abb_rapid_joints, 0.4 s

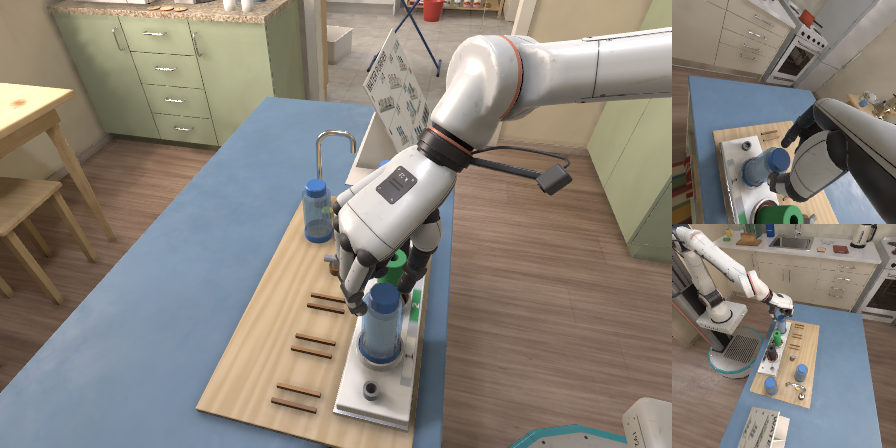R joints 19 4 104 19 70 -101, 584 -48 179, 2 -1 -100, 70 71 0, 31, tips 21 31 176, 21 103 178, 9 62 105, -14 57 94, -30 55 85. Torso joints 366. Base. Camera 543 294 606, 22 -72 -66, -96 -28 -2
MoveAbsJ [19.4,4.0,103.6,19.1,70.4,-100.8], vmax, fine, tool0;
g_MoveTo 30.7;
Set_thumb [20.9,30.6,176.4];
Set_index [21.2,103.4,178.2];
Set_middle [8.9,61.7,104.8];
Set_ring [-14.4,57.3,93.6];
Set_little [-30.3,55.4,84.6];
Set_torso [366.5];
Set_base [0.0,0.0,0.0];

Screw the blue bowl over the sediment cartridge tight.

MoveAbsJ [19.4,18.2,85.8,4.5,102.7,-139.9], vmax, fine, tool0;
g_MoveTo 31.2;
Set_thumb [21.1,30.9,176.5];
Set_index [20.9,103.2,178.3];
Set_middle [8.8,62.0,105.2];
Set_ring [-14.5,57.3,93.0];
Set_little [-30.5,55.3,84.8];
